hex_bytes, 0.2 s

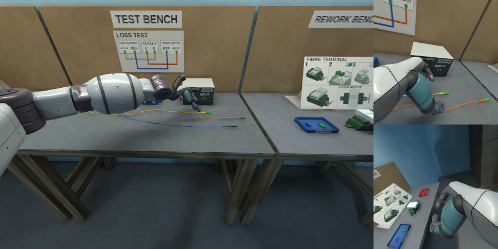R 635 162 221, 6 64 77, 100 0 -7, 9, tips 24 37 133, 26 79 135, 9 54 92. L 55 379 726, 70 71 3, 3 1 -100, 42, tips 22 -11 153, 25 -91 136, 8 -54 93. Base. Camera 446, 0 58 82, 100 0 0

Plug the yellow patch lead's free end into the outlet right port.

800800800800800800EC48008008008008008008008008007907D597973E7EA896C3581B7A074E80E85A7F9800800800800800800
